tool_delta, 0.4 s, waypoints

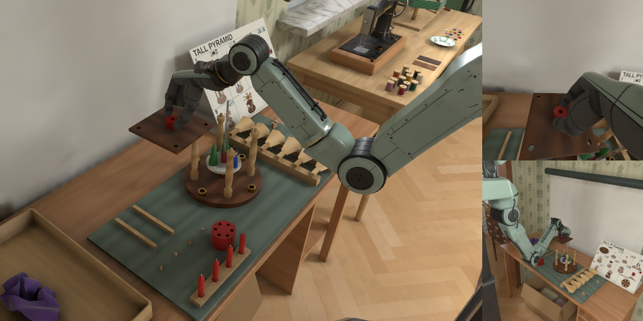R -121 569 861, -36 90 -23, -56 -2 83, 14, tips 19 32 148, 21 78 150, 8 54 76, -13 52 67. Base. Camera 821, 5 62 78, 100 -8 0

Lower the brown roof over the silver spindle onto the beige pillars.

R472538407500499501486t501516496i502486496m500500501r500500500 B500500500
